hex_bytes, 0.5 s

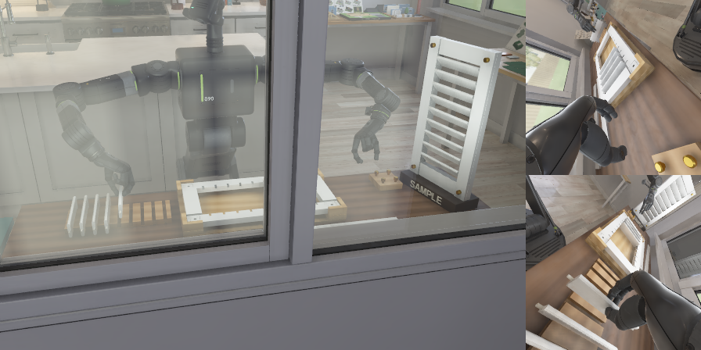R -447 774 1420, 4 98 -20, 98 0 22, 5, tips 15 37 124, 24 57 125, 7 58 124, -10 40 59, -21 40 54. L 383 746 1639, 16 91 -39, 92 0 39, 53, tips 15 -13 124, 24 -81 126, 6 -81 125, -10 -40 66, -22 -39 59. Base. Camera 1653, 1 45 89, 100 -1 0

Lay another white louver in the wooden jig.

7D3D6F79677E7FE81EFFF8008008008008008008008008008028147DC7F78187D87FF804804800800800713800800800800800800800800800800800800800800800800800800
